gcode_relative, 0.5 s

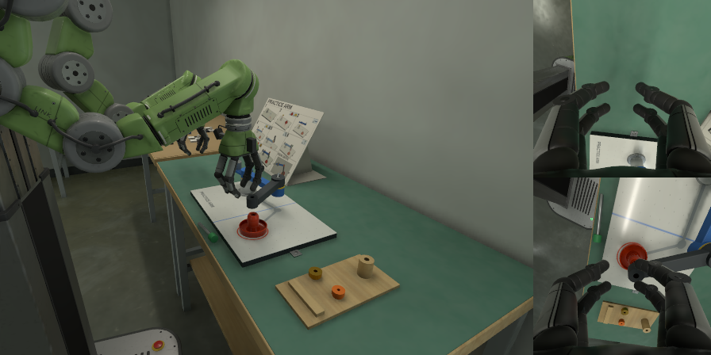R 417 -126 149, 2 1 -100, 88 47 2, 35, tips 18 -25 146, 18 25 146, -18 26 147, -18 -25 147. L 353 386 100, -1 1 -100, 95 30 0, 36, tips 18 26 146, 18 -26 146, -18 -26 147, -18 26 147. Base. Camera 254 -807 461, 30 88 -38, 95 -32 2

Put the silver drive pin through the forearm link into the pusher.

T1 G91 G1 X-9.3 Y1.9 Z-0.6 A-0.6 B0.5 C-8.9 S34.7
T2 G91 G1 X0.3 Y0.1 Z-0.1
